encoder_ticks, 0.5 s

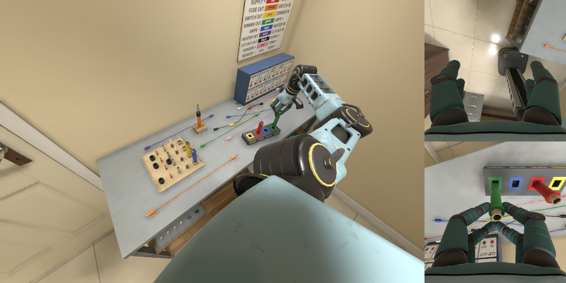R joints 125 116 -110 63 -103 83 66, 209 -767 142, 18 -9 -98, 46 89 0, 14, tips 19 -13 130, 19 17 131, -19 6 127, -19 -6 127. L joints 134 67 -114 117 -67 98 -41, 391 268 328, 0 0 -100, 0 -100 0, 112, tips 19 66 131, 19 -66 131, -19 -66 131, -19 66 131. Torso joints 722. Base. Head -52 50. Camera 100 -62 619, 40 -51 -76, -78 -62 0
3466,3368,797,2767,871,2994,2803,14,19,-13,130,19,17,131,-19,6,127,-19,-6,127,3575,2807,756,3384,1284,3164,1579,112,19,66,131,19,-66,131,-19,-66,131,-19,66,131,722,0,0,2048,1461,2611

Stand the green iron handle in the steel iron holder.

3472,3364,768,2744,889,2977,2798,0,19,1,124,19,-5,121,-19,-6,121,-19,6,121,3575,2807,756,3384,1284,3164,1579,112,19,66,131,19,-66,131,-19,-66,131,-19,66,131,722,0,0,2048,1462,2612
